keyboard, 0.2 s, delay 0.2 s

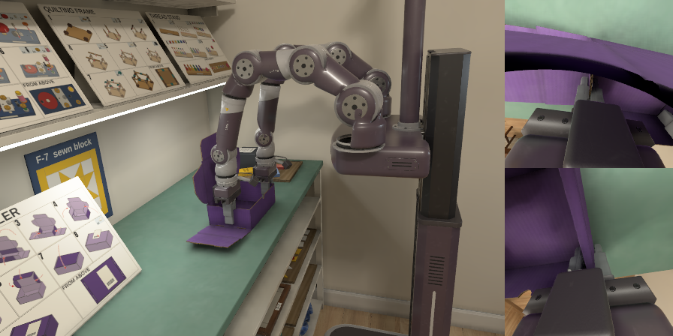R 16 536 1299, 0 100 -1, 38 1 93, 23. L -111 533 1124, -1 100 0, 38 0 93, 7. Base. Camera 561, -2 31 95, 100 8 0

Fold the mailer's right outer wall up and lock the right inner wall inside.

R> x10 L> x6
